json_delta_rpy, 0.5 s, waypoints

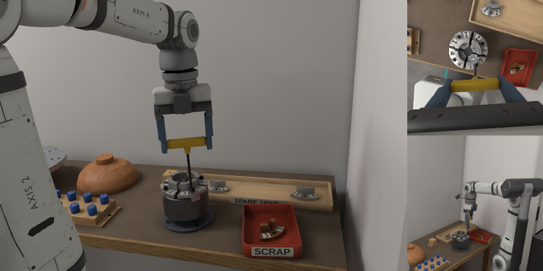R 392 -60 201, -1 0 -100, 37 -93 0, 81. Camera -198 -310 438, 89 32 -32, 31 -95 -8

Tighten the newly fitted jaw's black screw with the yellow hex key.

{"arm": {"position": {"x": 1.0, "y": -4.2, "z": -0.4}, "rotation": {"roll": 0.6, "pitch": 0.0, "yaw": 67.9}, "grip": 0.65}}
